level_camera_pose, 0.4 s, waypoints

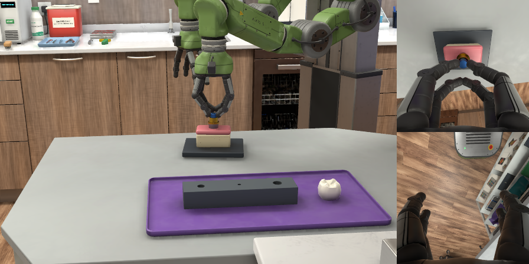R -29 341 1612, 0 100 0, 46 0 -89, 126, tips 18 -74 147, 18 74 147, -18 74 147, -18 -74 147. L 35 346 1239, 0 100 0, -99 0 12, 10, tips 18 13 146, 18 -13 146, -18 -5 143, -18 5 143. Base. Camera 449, 0 31 95, 100 1 0
R493585653500600500546500411126t500500500i500500500m500500500r500500500 L509587560500600500401500512010t500500500i500500500m500500500r500500500 B500500500

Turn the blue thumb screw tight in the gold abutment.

L510587560500600500410500544000t500482491i500526487m500517490r500482491
